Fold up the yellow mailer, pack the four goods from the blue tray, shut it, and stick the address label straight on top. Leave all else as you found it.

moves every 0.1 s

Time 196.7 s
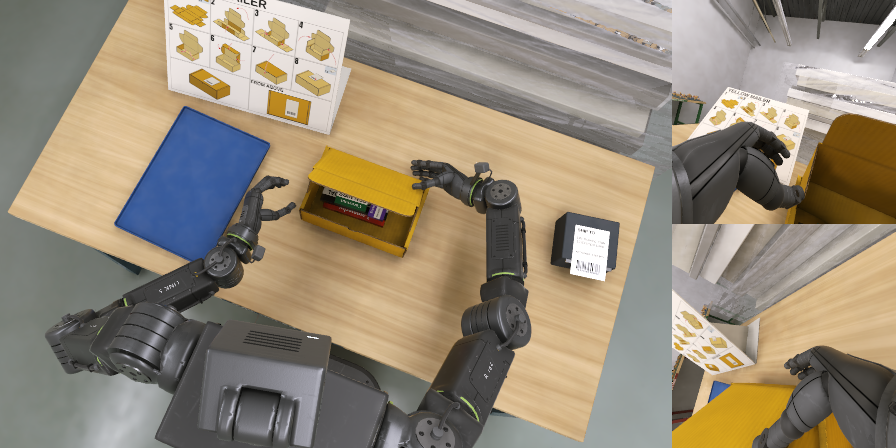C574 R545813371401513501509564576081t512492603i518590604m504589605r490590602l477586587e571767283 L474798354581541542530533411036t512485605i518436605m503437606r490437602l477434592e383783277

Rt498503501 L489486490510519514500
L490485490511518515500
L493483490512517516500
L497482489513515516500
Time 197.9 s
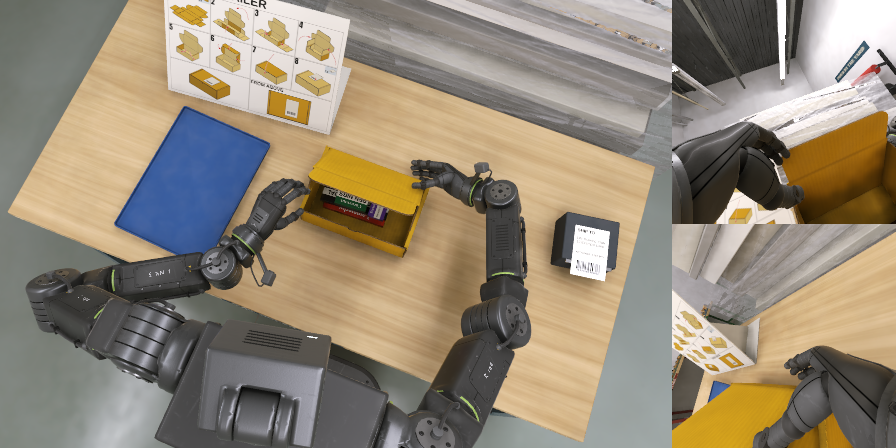C574 R545813371401513501510564576081t513494603i518590604m504589605r490590602l476587586e571767283 L485780345563558551479576438036t512485605i518436605m503437606r490437602l477434592e376772294

L553478486519494508500
L563481485514494502500e577557502
L571486485508494495500e587553496
L574490485502495490500e591545490
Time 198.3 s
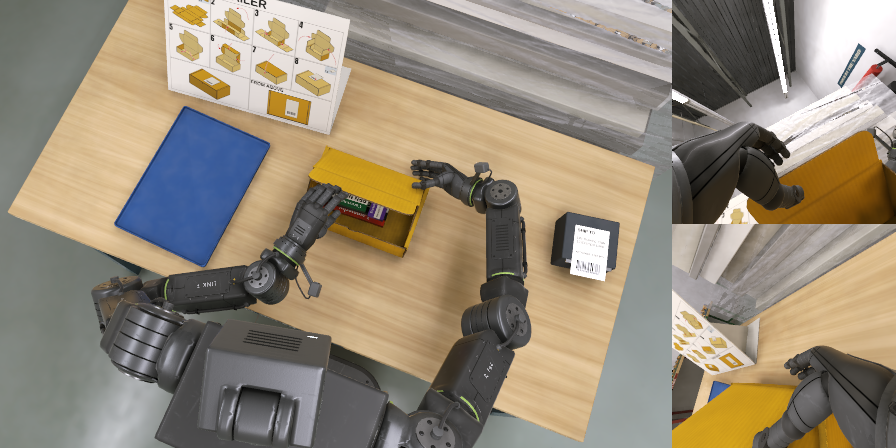C574 R545813371401513501510564576081t513494603i518590604m504589605r490590602l476587586e571767283 L505774341558551563482584449036t512485605i518436605m503437606r490437602l477434592e398789295

Rt499500500 L575493485499495487500e591535485
L563495487499496488500e576523486
L540497491
L519499495
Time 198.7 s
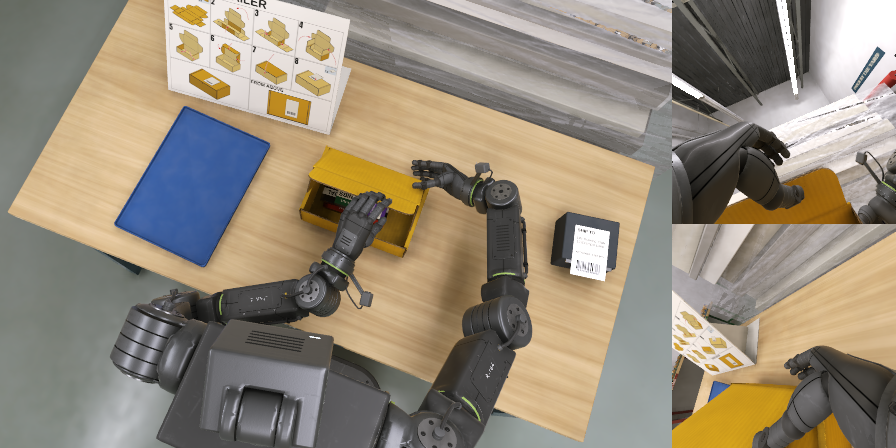C574 R545813371401513501509564576081t513494603i518590604m504589605r490590602l476587586e571767283 L524772338560545566494585447036t512485605i518436605m503437606r490437602l477434592e423799290

hold
hold
hold
hold
hold
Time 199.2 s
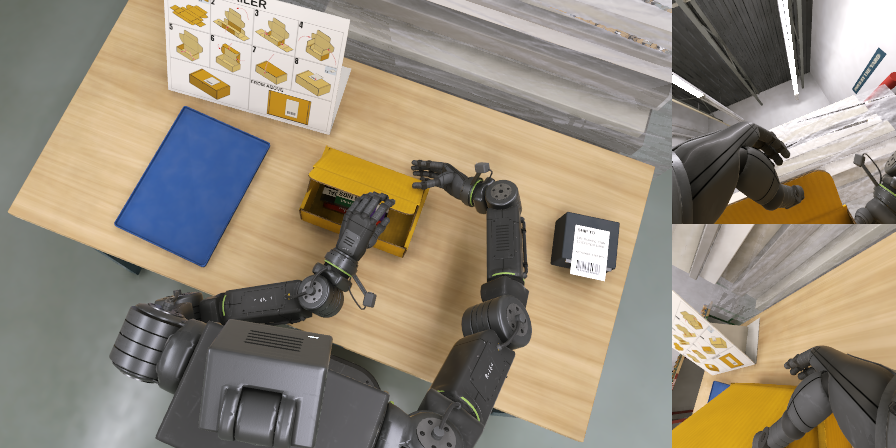C574 R545813371401513501509564576081t513494603i518590604m504589605r490590602l476587586e571767283 L524773337561545566495585447036t512485605i518436605m503437606r490437602l477434592e425799290

L498500499
hold
hold
L498499500
hold
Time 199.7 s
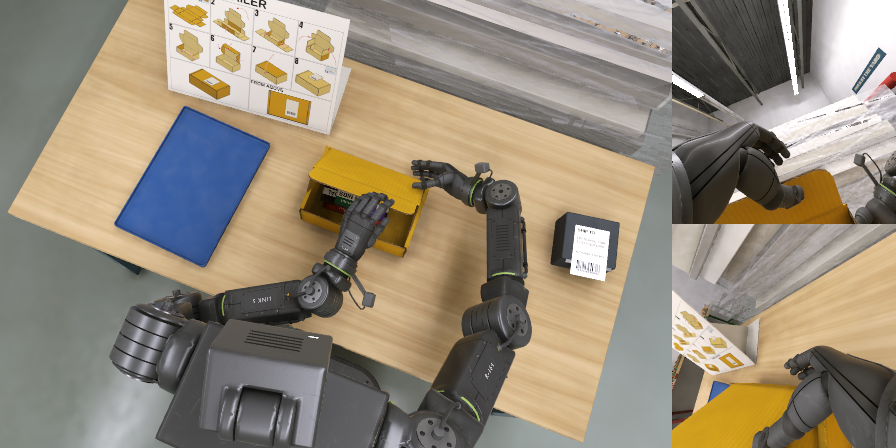C574 R545813371401513501509564576081t513494603i518590604m504589605r490590602l476587586e571767283 L524773337561545566495585447036t512485605i518436605m503437606r490437602l477434592e425799290

hold
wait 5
R498499498 L500504503499500500500t500496500i500503500m500504500r500502500l500502500
R498499497 L501509507499501501500t500494500i500505500m500506500r500504500l500504500
R498499497500501500500 L502513510498502501500i500505500m500506500
